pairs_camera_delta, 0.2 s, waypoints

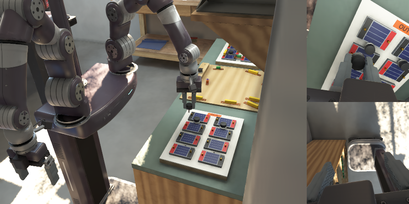R -338 221 835, 7 83 56, -97 -7 24, 94. L 147 10 1154, 8 82 56, 99 1 -15, 24. Base. Camera 782, -7 -83 -56

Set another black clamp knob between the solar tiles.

R: position x=+0 y=+0 z=+0 rotation rx=+0.1 ry=+0.0 rz=-0.1 | L: position x=-13 y=+39 z=-50 rotation rx=-1.7 ry=-10.1 rz=-6.3 grip=-12 | base forward=+0 left=+0 turn_left=+0.0
